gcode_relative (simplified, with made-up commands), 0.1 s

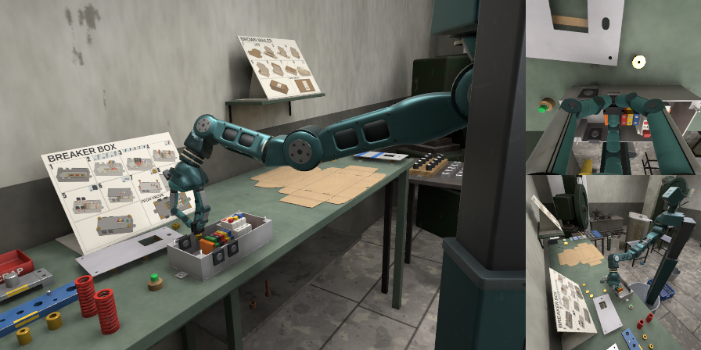R 280 589 82, -4 -5 -100, 41 -91 3, 13, tips 0 -12 151, 11 6 150, -18 10 153. Base. Camera -548 334 433, 96 8 -27, 7 -100 -6

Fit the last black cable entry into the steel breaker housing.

G91 G1 X-0.1 Y-0.1 Z-0.5 A0.0 B0.0 C0.0 S0.0
